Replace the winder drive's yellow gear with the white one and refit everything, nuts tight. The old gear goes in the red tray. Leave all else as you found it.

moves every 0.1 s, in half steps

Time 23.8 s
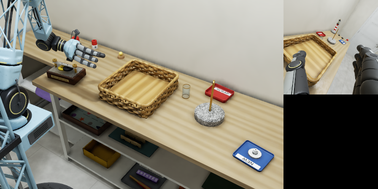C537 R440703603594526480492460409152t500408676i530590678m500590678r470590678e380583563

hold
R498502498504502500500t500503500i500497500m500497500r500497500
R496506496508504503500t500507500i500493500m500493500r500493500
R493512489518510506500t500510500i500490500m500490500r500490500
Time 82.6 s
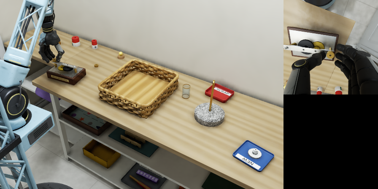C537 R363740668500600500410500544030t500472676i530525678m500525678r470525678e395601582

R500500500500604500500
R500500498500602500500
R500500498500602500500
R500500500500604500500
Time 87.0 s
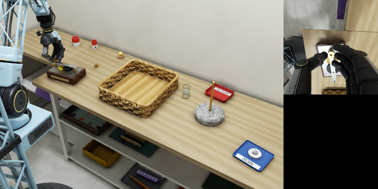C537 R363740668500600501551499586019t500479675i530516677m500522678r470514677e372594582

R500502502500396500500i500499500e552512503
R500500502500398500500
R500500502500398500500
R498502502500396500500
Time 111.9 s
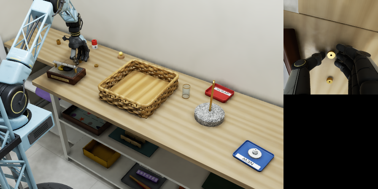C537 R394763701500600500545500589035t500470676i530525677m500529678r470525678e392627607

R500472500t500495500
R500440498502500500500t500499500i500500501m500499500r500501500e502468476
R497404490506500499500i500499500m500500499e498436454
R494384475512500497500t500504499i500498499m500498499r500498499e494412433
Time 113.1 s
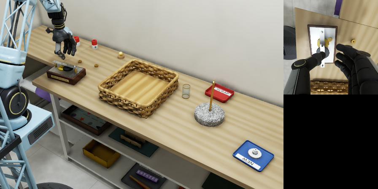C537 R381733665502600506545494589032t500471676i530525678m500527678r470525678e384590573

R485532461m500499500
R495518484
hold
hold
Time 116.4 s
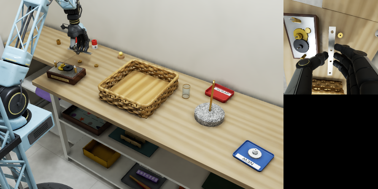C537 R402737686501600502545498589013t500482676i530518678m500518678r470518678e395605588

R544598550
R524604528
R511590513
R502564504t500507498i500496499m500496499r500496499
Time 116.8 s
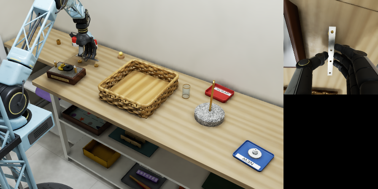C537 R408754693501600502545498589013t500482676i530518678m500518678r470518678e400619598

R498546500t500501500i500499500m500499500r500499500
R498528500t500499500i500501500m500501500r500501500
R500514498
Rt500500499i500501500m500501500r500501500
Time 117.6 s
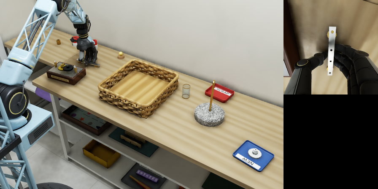C537 R408762694502600503545497589021t500478676i530522678m500522678r470522678e400622601

R500484500t500498500i500501500m500501500r500501500
R500468500t500497500i500502500m500503500r500503500
R498444498502500500500t500493500i500507500m500507500r500508500e502470476
R496430496504502500500t500489500i500511500m500510500r500511500
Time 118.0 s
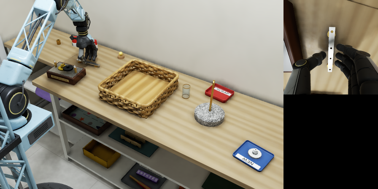C537 R408757694501600503545496589032t500472676i530526678m500527678r470527678e399619598

R493418487506504499500t500488500i500512500m500511500r500512500
R486418479508506497500t500487500i500512500m500512500r500512500
R479422468510508497500t500488500i500512500m500512500r500511500
R472430455510510499500i500508500m500508500
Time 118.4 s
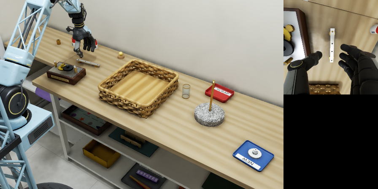C537 R405740690503600509549490587058t500459676i530540678m500540678r470540678e395606588

R465448443508512501500
R458468434504512502500
R452486429498512502500
R452496427492510503500
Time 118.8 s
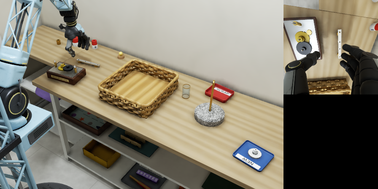C537 R397733677504599513556487582066t500454676i530544678m500544678r470544678e389594577

R450504427490510505500
R454510428488510505500
R458518434488508503500e487488487
R461526442488506503500
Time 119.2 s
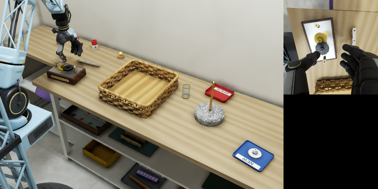C537 R389734664502600507561493579067t500454676i530544678m500544678r470544678e384589572

R473532461
R486530479496502502500
R495520491
hold
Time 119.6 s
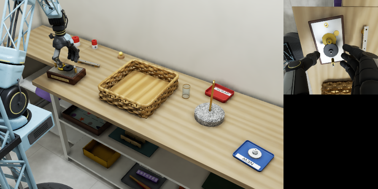C537 R384740657501600502563498578067t500454676i530544678m500544678r470544678e383590573

hold
R500500500
hold
R500504500
R502510500
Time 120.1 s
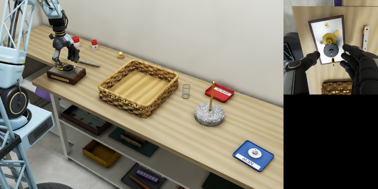C537 R384740657501600502563498578067t500454676i530544678m500544678r470544678e383590573

R502520500
R500528500
R500532500t500503500i500497500m500497500r500497500
R500532500t500507500i500493500m500493500r500493500
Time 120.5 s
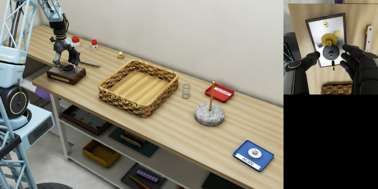C537 R384746657501600502563498578065t500455676i530544678m500543678r470543678e384592576

R500526500t500510500i500490500m500490500r500490500
R498520500t500511500i500488500m500488500r500489500
R498514500t500504499i500498499m500498499r500498499
Rt500504498i500500499m500497499r500500499
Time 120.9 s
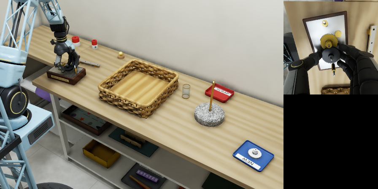C537 R384749657501600502563498578053t500462676i530534678m500538679r470534678e384594579

Rt500506498i500501499m500496498r500501499
Rm500495499
Rt500507499i500497500m500493499r500497500
hold
Rm500492499
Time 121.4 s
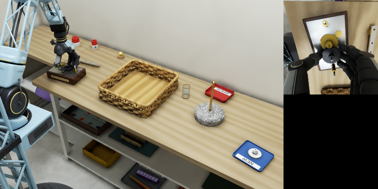C537 R384749657501600502563498578052t500463675i530533678m500539678r470533677e384594579

R500498500i500498500m500491499
R500478500r500499500
R502454500t500507499
R502436500
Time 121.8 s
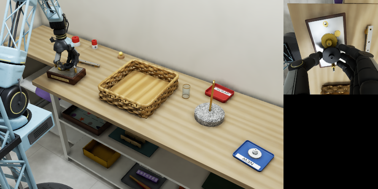C537 R384744657501600502563498578052t500464676i530532678m500539678r470532677e384592576

R505434507
R521448534500498500500
R542464564500494500500
R562484592498490500500
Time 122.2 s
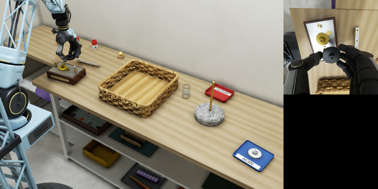C537 R389734666501600502561497579052t500464676i530531678m500539678r470532677e385591574

R571496607498486500500e549560561
R572516611500482500500e554574569
R571538605502482500500e552582573
R555572583502482498500e542586572
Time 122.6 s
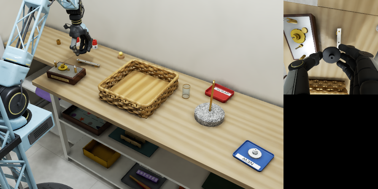C537 R404738687500600501551499586052t500464676i530532678m500539678r470532677e395605587

R539600560502484498500
R521604532502488498500
R511584515
R500548502
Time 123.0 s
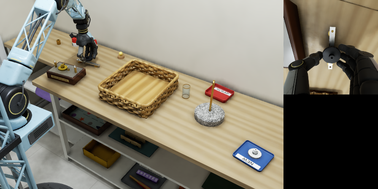C537 R408756693501600501545498589052t500464676i530532678m500539678r470532677e400619598

hold
hold
R500498500
hold
R500502500
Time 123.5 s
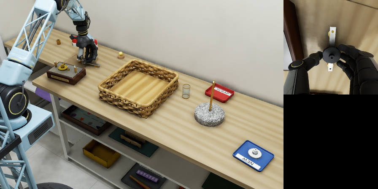C537 R408757693501600502545498589052t500464676i530531678m500539678r470532677e400620599

R500504500
R502508500
R502512500
R500512498t500503499m500494499
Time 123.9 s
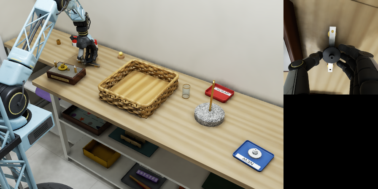C537 R408758693501600502545498589052t500464676i530531678m500539678r470532677e400621599

R498512498t500501500m500499500
R500508500t500499500i500501500m500501500r500501500
hold
Rt500499500i500502500m500501500r500502500
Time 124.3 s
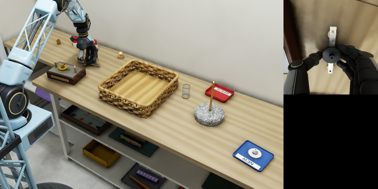C537 R408760693501600502545497589055t500463676i530532678m500541679r470532677e400622600

Rt500498500i500502500m500501500r500502500
Rt500495500i500505500m500505500r500505500
Rt500491500i500510500m500508499r500510500
Ri500510500m500506499
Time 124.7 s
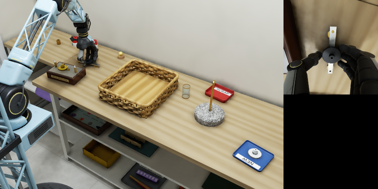C537 R408760693501600502545497589062t500459676i530537678m500545678r470537677e400622600

R500476498r500507500
R498444498502500500500t500501500i500499501m500499500r500499501
R491406491508500499500t500506500i500493500m500495500r500494500
R480386480514500497500t500510500i500490500m500491500r500490500
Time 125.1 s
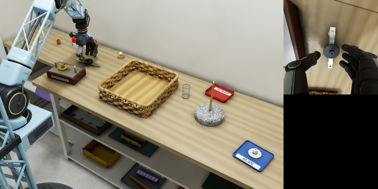C537 R407751693502600504545495589067t500456676i530541678m500547678r470541678e399615595

R461392460516500495500t500512500i500488500m500489500r500489500e475402415
R443414441518500496500t500512500i500488500m500488500r500489500e468404411
R424450425512500497500t500512500i500489500m500488500r500489500e457418422
R411478416502500498500t500505500i500495500m500488500r500496500
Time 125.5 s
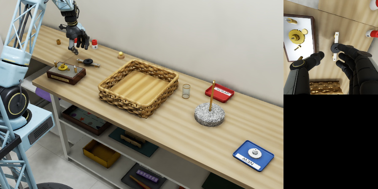C537 R397733682505599516545483588041t500469676i530527678m500534678r470528678e392596578

R404502411492500501500t500505500i500497500m500490500r500496500
R405516413486500503500t500503500m500496500
R422528427484500503500t500501500m500501500r500501500
R446540449t500504499i500498500m500500499r500499500
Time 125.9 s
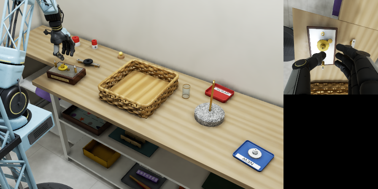C537 R380734667504599511545488589029t500473676i530524678m500525678r470525678e382589573

R474538474494500501500t500501500i500499500m500499500
R491520489m500499500r500499500
Rt500504499i500498500m500498500r500498500
Rt500507498i500497499m500497499r500497499
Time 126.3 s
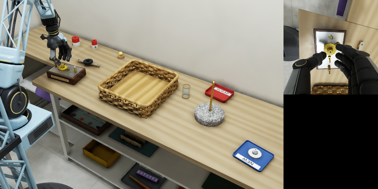C537 R375740662504600508545491589027t500475675i530523678m500525678r470524678e381590574

Rt500507498i500497499m500496499
R500502500t500497501i500502500m500499501r500500501
R500510500498500500500
R498518500m500501501
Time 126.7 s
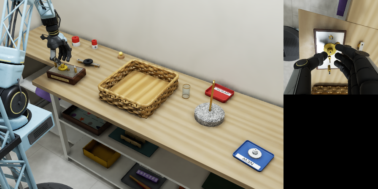C537 R375740662504600507545492589023t500477675i530522677m500523678r470523678e381591575

R500526502t500497501
R500528500t500501501i500499501m500498500r500497500
R500526500t500506500i500495500m500495500r500494500
R500518498t500505500i500491500
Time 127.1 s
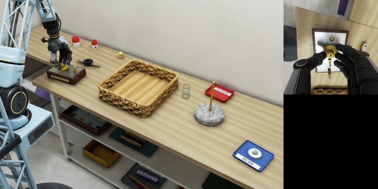C537 R375745662504600507545492589023t500476676i530523678m500522678r470521678e381593578

R500510500t500506500i500495500m500495500r500494500
R500504500t500505500i500495500m500495500r500494500
Rt500505500i500496500m500495500
Rt500502499i500499499m500499499r500499499
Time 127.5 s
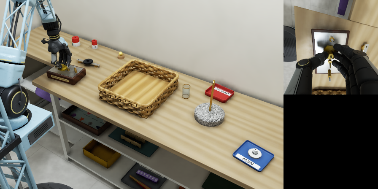C537 R375747662504600507545492589013t500481676i530516678m500518679r470515679e381593579

Rt500504498i500499499m500498499r500499499
Rt500506497i500498499m500496498r500498499
Rr500498499
R500482500t500506498i500497500m500494498r500497499
R500456500
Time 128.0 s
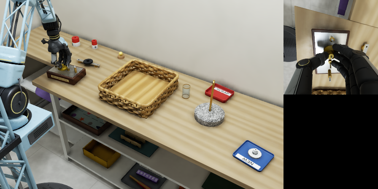C537 R375746662504600507545493589012t500483675i530513677m500518678r470512677e381593578

R500432502502498500500t500506498
R501424506502496500500m500494498e504472456
R500430518510474499500m500493498
R499438534523444494500
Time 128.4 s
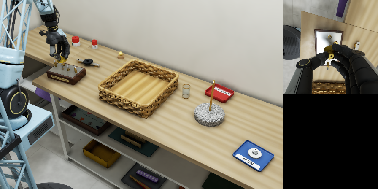C537 R375734663504600508543491590012t500483675i530512677m500518678r470511677e382588570

R498448550531420489500
R496456568536410481500
R496464588536410477500
R493468604537414473500
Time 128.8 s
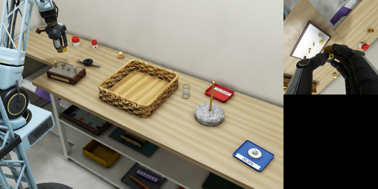C537 R374722677502594534480467592012t500483675i530512677m500518678r470511677e386585565

R493474602528434478500
R494484588517462485500
R495490558
R498496528
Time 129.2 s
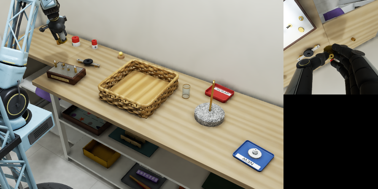C537 R373718695499589546449460576012t500483675i530512677m500518678r470511677e390590570

R499500506502500500500
hold
R500502498
hold
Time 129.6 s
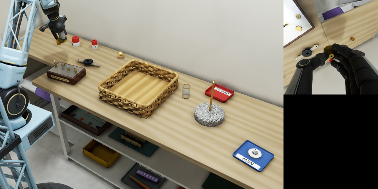C537 R373718696499589546448460576012t500483675i530512677m500518678r470511677e390590571

B500500495
B500500486
B500500475
R504500498 B500500466
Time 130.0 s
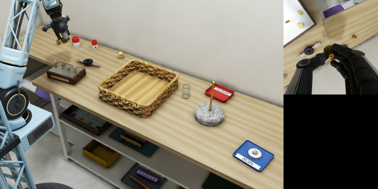C537 R379718695501589547451460577012t500483675i530512677m500518678r470511677e392590569

B500500457
R504500498 B500500449
B500500441
B500500434
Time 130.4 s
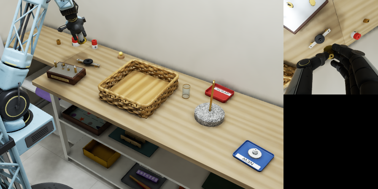C537 R407718689507589546462460583012t500483675i530512677m500518678r470511677e403590563

R502500500 B500500428
B500500424
B500500420
B500500418
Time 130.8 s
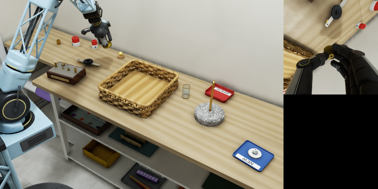C537 R447718673516589543480460589012t500483675i530512677m500518678r470511677e417590550

R500500498m500492497 B500500417
B500500417
B500500418
B500500421
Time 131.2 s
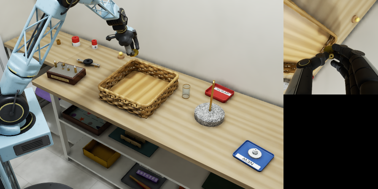C537 R486718645526589539501460592011t500483675i530512677m500518678r470511677e428590533

B500500425
B500500429
B500500435
B500500443
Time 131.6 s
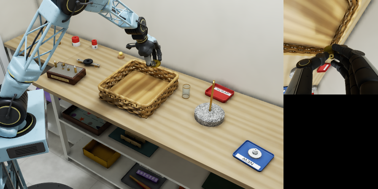C537 R514718615533589533520460589011t500483675i530512677m500518678r470511677e435590517

R498500502 B500500451
B500500459
R498500502 B500500468
B500500478
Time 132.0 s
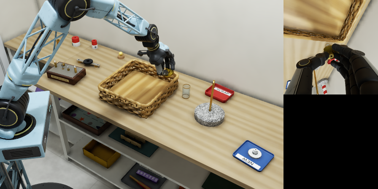C537 R527718594537589528530460586011t500483675i530512677m500518678r470511677e437590506

R498500504 B500500488
B504500495
B515500499
B531500501
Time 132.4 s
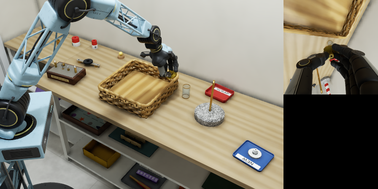C537 R531718591538588528532460586011t500483675i530512677m500518678r470511677e439590505

B546500501
B556500501
B559500501
R500500500 B555500501
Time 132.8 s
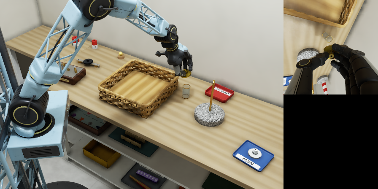C537 R552718594538588528532460586011t500483675i530512677m500518678r470511677e460590507

B545500500
B531500500
B515500500
hold
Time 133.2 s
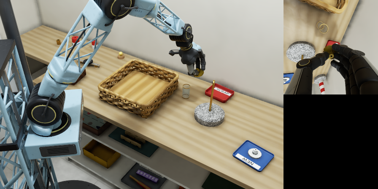C537 R565719595537589528532460586011t500483675i530512677m500518678r470511677e473590509

Rt500504499m500491497
hold
hold
hold
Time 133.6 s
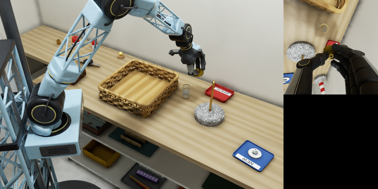C537 R565718595537589528532460586012t500483676i530512677m500518678r470511677e473590509

hold
R527510508498496500500
R555522515494488499500
R576532521486476503500
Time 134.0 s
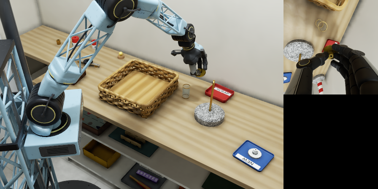C537 R568719596537589527530461587011t500482676i530512677m500517678r470511677e478594509

R578534521480464504500e581574513
R576534523478456504500e575576533
R574542525477452508500e570582546
R570546522477452512500e569592556
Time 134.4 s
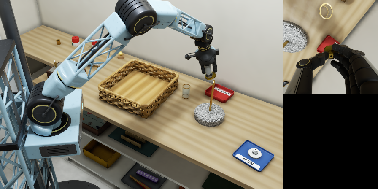C537 R585727601525594522504476597011t500482676i530512677m500517678r470511677e494610514

R568550520477452514500e566602566
R557554519479454514500e556602571
R545556514482460517500e546602572
R537558511486464517500e538602574
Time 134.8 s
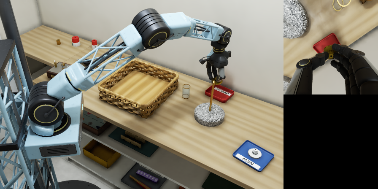C537 R596738604508599513475489596011t500482676i530512677m500517678r470511677e506631527

R533558509487468515500e532604571
R523562508491476511500e525592552
R514556505495486506500e521568530
R506534501
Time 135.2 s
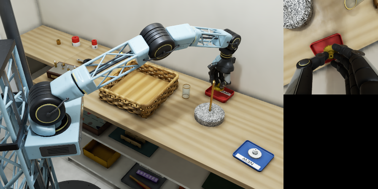C537 R601749606497600508460492591011t500482676i530512677m500517678r470511677e511649538

hold
hold
hold
R500506500498500500500
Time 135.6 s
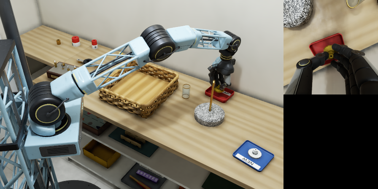C537 R601751606497600508459492591011t500482676i530512677m500517678r470511677e512650538

R500512500
R500520500
R500524498
R500524498
